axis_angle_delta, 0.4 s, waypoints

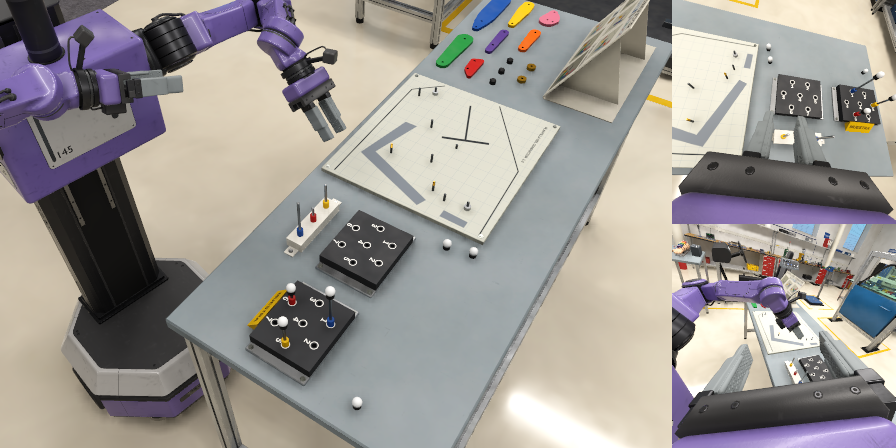R 302 107 1195, 22 94 -25, 91 -11 40, 94. L 454 372 1019, 68 4 -73, 13 -99 8, 30. Base. Camera 1196 -322 1869, -48 46 -75, 69 72 0

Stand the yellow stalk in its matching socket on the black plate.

right position: 0.0 0.0 0.0
left position: -0.3 -3.9 -13.5; rotation: 0.01 0.98 0.18 23.8
